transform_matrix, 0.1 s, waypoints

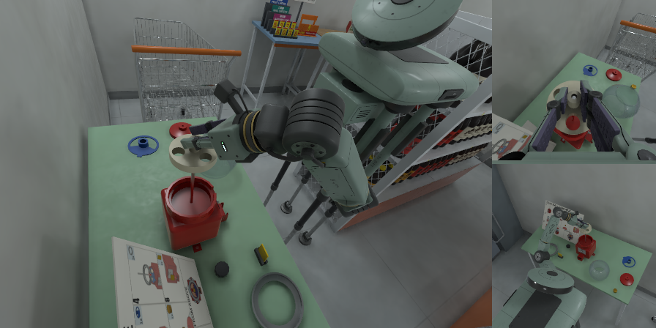R 744 146 1160, 40 -67 -62, -85 -53 2, 20. Base. Camera 847 467 1462, -42 -56 -72, -89 41 21
matrix: 0.338 -0.850 0.405 0.744 -0.519 -0.527 -0.673 0.146 0.785 0.017 -0.619 1.160; gripper: 0.020
base: 0.000 0.000 0.000

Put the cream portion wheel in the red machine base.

matrix: 0.337 -0.851 0.402 0.744 -0.519 -0.525 -0.675 0.146 0.785 0.019 -0.619 1.137; gripper: 0.011
